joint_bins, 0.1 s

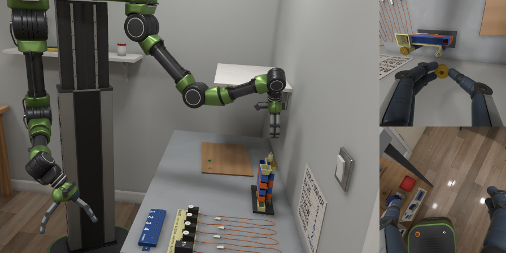R joints 4 -12 95 47 -65 61, 488 -168 810, 50 0 -87, 0 -100 0, 126, tips 0 -88 137, 12 87 139, -12 87 139. L joints 44 40 75 -29 -111 -90, 507 668 1065, 25 -5 -97, -78 58 -23, 19, tips 0 18 144, 12 -17 146, -12 -18 146. Torso joints 715. Base. Camera 1577 -265 1556, -84 42 -33, 43 90 5

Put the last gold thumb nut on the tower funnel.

128 128 129 128 128 128 255 128 128 128 128 128 128 128 128 128 126 132 115 125 130 133 8 128 128 128 128 128 128 128 128 128 128 128 128 128
